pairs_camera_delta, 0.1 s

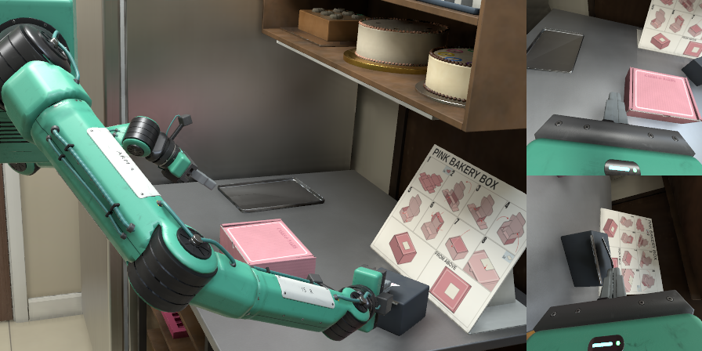R 235 216 1447, 48 -10 87, 14 -97 -19, 0. L -129 20 1787, 71 52 47, 34 33 -88, 0. Base. Camera 794, 5 -94 -34

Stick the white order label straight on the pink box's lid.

R: position x=-18 y=-25 z=+9 rotation rx=-0.1 ry=+2.8 rz=+1.1 grip=+1 | L: position x=+25 y=+4 z=-11 rotation rx=-2.1 ry=-2.5 rz=+6.4 | base forward=+0 left=+0 turn_left=+0.0
